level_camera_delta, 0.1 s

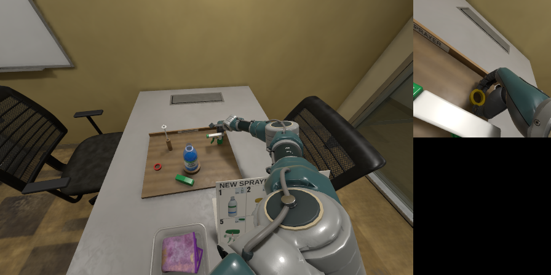R 88 699 681, -4 100 3, -17 -3 98, 35, tips 15 12 124, 24 62 126, 6 61 125, -10 40 65, -21 39 59. Base. Head -39 47. Camera 736, 0 73 68, 100 0 0

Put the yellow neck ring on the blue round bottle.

R500481500500500500485t501513499i499494498m500496498r500500497l501500497 B500500500
